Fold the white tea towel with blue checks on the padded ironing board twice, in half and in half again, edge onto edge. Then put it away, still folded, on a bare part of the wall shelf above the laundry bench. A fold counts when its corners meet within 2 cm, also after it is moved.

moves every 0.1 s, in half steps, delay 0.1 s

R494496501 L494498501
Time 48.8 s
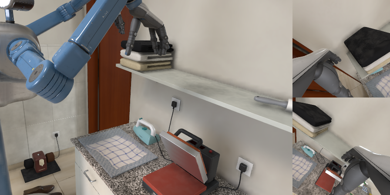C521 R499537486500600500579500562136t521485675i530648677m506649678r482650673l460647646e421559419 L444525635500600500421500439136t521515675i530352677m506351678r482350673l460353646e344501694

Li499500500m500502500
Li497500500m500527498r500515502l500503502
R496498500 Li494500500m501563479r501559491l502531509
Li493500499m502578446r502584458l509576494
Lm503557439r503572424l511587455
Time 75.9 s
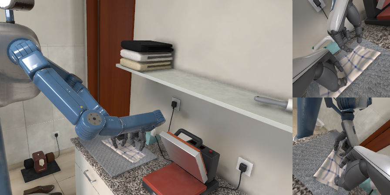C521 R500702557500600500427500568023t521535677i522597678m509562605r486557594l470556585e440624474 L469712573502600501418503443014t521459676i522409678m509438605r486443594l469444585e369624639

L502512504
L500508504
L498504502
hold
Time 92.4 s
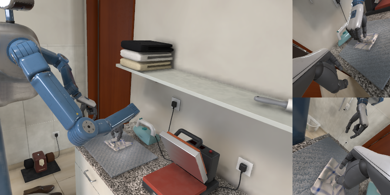C521 R461706591500600500428500569014t521541676i521592678m509562605r486557593l470555584e430638480 L403692630500600500405500468024t521465677i521402678m509438605r486443593l470444584e319601715

R489472509
R491480507
hold
Ri501500500m499500500
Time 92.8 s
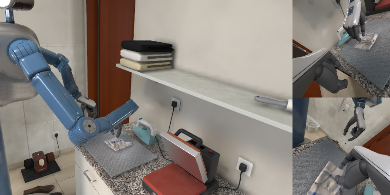C521 R459701593500600500428500569014t521541676i521592678m509562605r486557593l470555584e431637480 L403692630500600500405500468024t521465677i521402678m509438605r486443593l470444584e319601715

hold
R500498498t500501500i501498500
R505498492502498502500t500503499i500496499
R513500483504500504500t501507499i501493498m500500496r500501497l501501498
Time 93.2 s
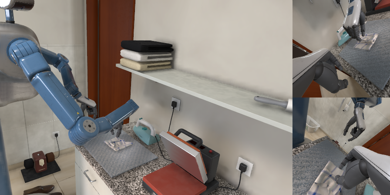C521 R460701592499600500428499569014t521542676i523591678m508562605r486557593l470555584e431637480 L403692630500600500405500468024t521465677i521402678m509438605r486443593l470444584e319601715

R522504474507500507500t500502500i500497500m499500500r500500501l500500501
R528506470509500509500t500503501i500498501r500500501l500500501
R531508467509500511500i500499501
R531508467509500509500t500503500i501495500
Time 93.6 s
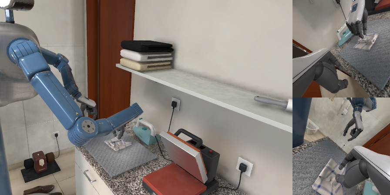C521 R465702587494600506428491568007t522546677i523587678m508562605r486557594l469555585e431636478 L403692630500600500405500468024t521465677i521402678m509438605r486443593l470444584e319601715

R527514468509500509500t500505500i501495500
R526518472507500507500t500505500i501495500
R518520478505500508500i500496500
R513518487504500504500t500501499i500498499
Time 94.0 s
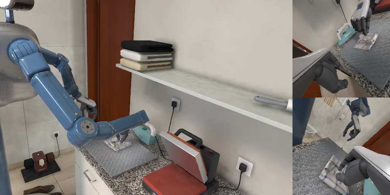C521 R471705581487598512429482568000t522551677i524581678m507562605r486557594l469556585e431636477 L403692630500600500405500468024t521465677i521402678m509438605r486443593l470444584e319601715

R505520492502500502500t500505498i500494498m501500498r500500498l501500498
R500522496t499500500i499500500m501500500r499500500l501500500
R500518498t500504499i500497499m501500499r500500499l500500499
R502514496498500498500t500507498i500493498m501500496r500501496l500501497
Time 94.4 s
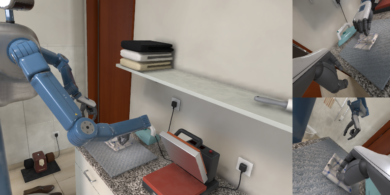C521 R472710580485598514429479567000t522553676i524578677m508562604r486557593l470556584e430637478 L403692630500600500405500468024t521465677i521402678m509438605r486443593l470444584e319601715

R504510496496500494500t501512496i501489496r500500496l501500496
R502508496493500493500t501509497m500500495r500500496l501501496
R500506496493500491500m500500496r500500496l501501497
R500504498493500493500t501507498m500500496r500501496l501501497
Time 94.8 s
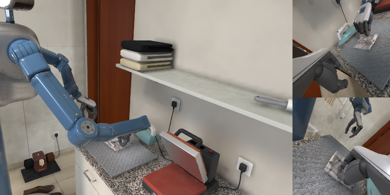C521 R473713579488599511428484568000t522557675i524574676m509562600r486557589l470556580e430638479 L403692630500600500405500468024t521465677i521402678m509438605r486443593l470444584e319601715

R498506498493500493500i501494498m500500496r500501496l500501497
R498504500496500494500m500500496r500501496l500501497
Rt501506498m500500496r499501496l500501497
Rt500496502i499505502m500500510r500499510l500498508
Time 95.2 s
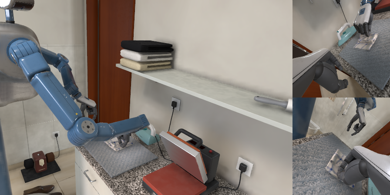C521 R474714578492599507428490568000t522558675i524574676m509562595r486558584l470558576e430637478 L403692630500600500405500468024t521465677i521402678m509438605r486443593l470444584e319601715

R496498500t500497501i500503501r500499510
Rt500502500i500498500m500500507r500500506l501498505
Rt500497501i500502500m500500503r500500503l500500502
Rt499496502i499503501
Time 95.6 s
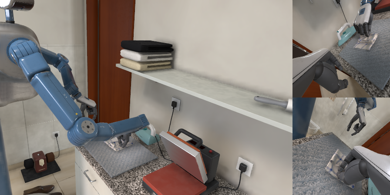C521 R474714578492599507428490568000t522557675i523576677m509562604r486558592l470556583e430637478 L403692630500600500405500468024t521465677i521402678m509438605r486443593l470444584e319601715

Rt500495502l500500502
Rt500495502
Rt500495501
Rt500495501
Rt500495501
Rt500493501i500502500
R494500502498500498500t500492501
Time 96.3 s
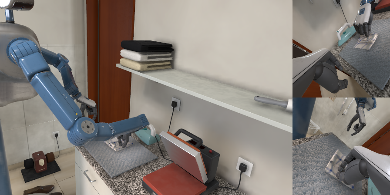C521 R474714578492599507428489568000t521554676i523580678m509562605r486557594l470556585e430637478 L403692630500600500405500468024t521465677i521402678m509438605r486443593l470444584e319601715

R492500505496500496500t500492501
R492500505t500490501i499503500
R492500503498500496500t500493501
R492502503t500490501i499505500
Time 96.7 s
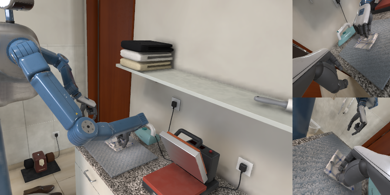C521 R473714579494600505428492568003t521548677i522582678m509562605r486557594l470556585e431637478 L403692630500600500405500468024t521465677i521402678m509438605r486443593l470444584e319601715

R492502505498500498500t500494501i500503500
R492500505t500491501i499505500
R492502505t501494501i500502500
R492502503500500498500t500492500i499505500
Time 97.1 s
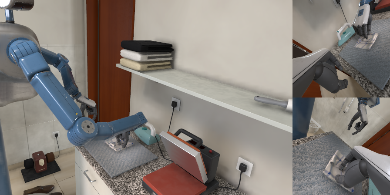C521 R472714580495600504427494569010t521542677i522586678m509562606r486557594l470556585e431637478 L403692630500600500405500468024t521465677i521402678m509438605r486443593l470444584e319601715

R492502503t501495500i500502500
R492502505t500493500i499506500
R492500505498500500500t501496500i500503500
R492500505t500493500i499506500
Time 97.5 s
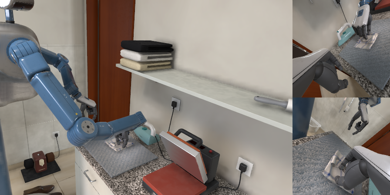C521 R471714581497600503427495569018t521537677i522591678m509562606r486557594l470556585e430637479 L403692630500600500405500468024t521465677i521402678m509438605r486443593l470444584e319601715

R492500505t501496500i500503500
R492500505t501493500i500506500
R492500503500500498500t501496500i500504500
R490500503t500493500i499507500
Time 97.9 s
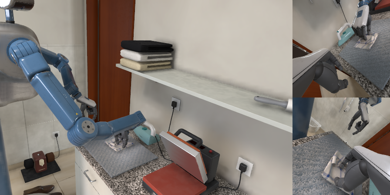C521 R470714582497600503427496569024t521533676i522595678m509562606r486557594l470556585e430638479 L403692630500600500405500468024t521465677i521402678m509438605r486443593l470444584e319601715

R492500503t500495500i499504500
R492500505t501493500i500506500
R492500505t501495500
R492500505t501493500i500506500
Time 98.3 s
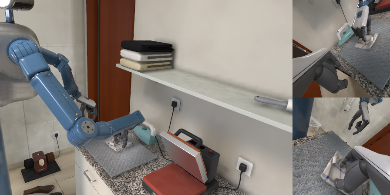C521 R469714583497600502427497569032t521528676i522601678m509562605r486557594l470556585e430638479 L403692630500600500405500468024t521465677i521402678m509438605r486443593l470444584e319601715

R492500505
R492498505500500500500t501492501i500506500
R492498505t501494501i500503500
R492500505t501492501i500506500
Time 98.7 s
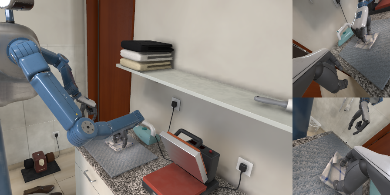C521 R468714584498600502427497569043t522521676i522608678m509562605r486557594l470556585e430638479 L403692630500600500405500468024t521465677i521402678m509438605r486443593l470444584e319601715

R492500503500500500500t500495500i499503500
R492500503t500493500i500506500
R492500505t500496500i500502500
R492500505t500493500i500505500
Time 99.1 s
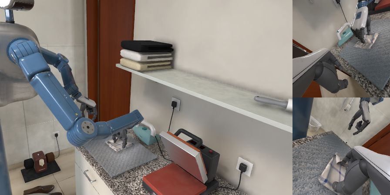C521 R467714584498600502427497569050t522516677i521613678m509562605r486557594l470556585e430638480 L403692630500600500405500468024t521465677i521402678m509438605r486443593l470444584e319601715

R492500505t500496500i500503500
R492500505500500500500t500494500i500506500
R492500505t500497500i500503500
R492500505t500494500i500505500
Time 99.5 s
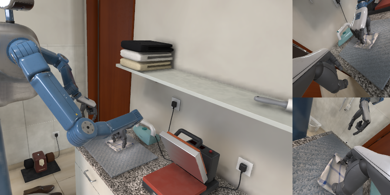C521 R466714585498600501427498569056t521512677i521617678m509562605r486557594l470556585e429639480 L403692630500600500405500468024t521465677i521402678m509438605r486443593l470444584e319601715

R492500505t500496500
R492498505t500493499i500506500e505498508
R492498505t500496499i500503500
R494498504t501494499i500506500
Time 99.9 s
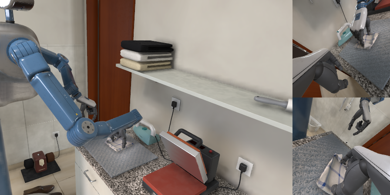C521 R465714586498600501427498569064t521507676i521622678m509562605r486557594l470556585e430639480 L403692630500600500405500468024t521465677i521402678m509438605r486443593l470444584e319601715

R492500505t501497500
R492498505t500494500i500508500
R492498505t500497501i500504500
R492498505t500495501i500507500
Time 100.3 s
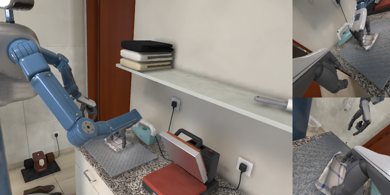C521 R464714587498600501427498569072t521502676i521629678m509562605r486557594l470556585e430639480 L403692630500600500405500468024t521465677i521402678m509438605r486443593l470444584e319601715

R492498505i500503500
R492498505t500494500i500507500
Rt500493499i500506499
R496500502i500506499
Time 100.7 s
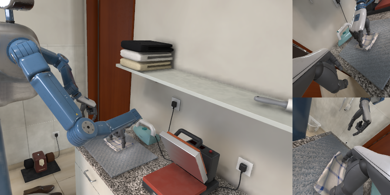C521 R463714588498600501427498569080t522497677i521635678m509562605r486557594l470556585e429639480 L403692630500600500405500468024t521465677i521402678m509438605r486443593l470444584e319601715

Ri500501500
R496498500t500499500i500498501
R496498500500500498500t500501500
hold
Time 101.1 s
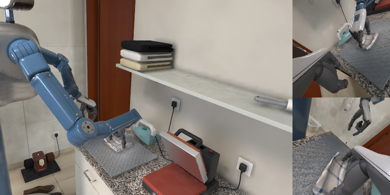C521 R463714588498600501427498569085t521493676i521637678m509562605r486557594l470556585e429639481 L403692630500600500405500468024t521465677i521402678m509438605r486443593l470444584e319601715

R498498500500500500500t500504501i500499500
Rt500508502i500495501m500500497r499500497l501500498
Rt500511502i500492501m500499495r500500496l501501496
R496498500r500500496
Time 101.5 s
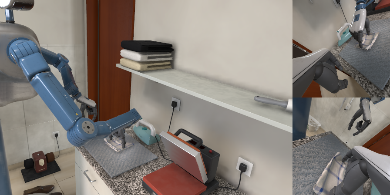C521 R464714588499600501427498569079t522497677i521634679m509562604r486557593l470556584e429639481 L403692630500600500405500468024t521465677i521402678m509438605r486443593l470444584e319601715

Rt500508501i500495501m500500495r500500496l501501496
Rt500505500i500498500m500500495r500500496l501501497
Rt500501500i500501500r500500496l501501497
Rt500499499i500503499m500500496r500501496l500501497
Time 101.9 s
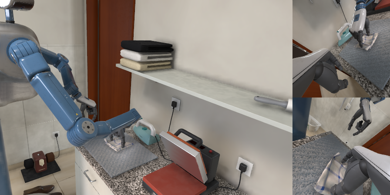C521 R463714588499600501427498569069t521504678i521628680m509561597r486557587l470557578e429639481 L403692630500600500405500468024t521465677i521402678m509438605r486443593l470444584e319601715

Rm500501497l500501497
Rt500498499i500503499m500501499r499502499l500500499
Rt500499500i500501500m500501502r499501501l500499502
Rm500500503r499500502
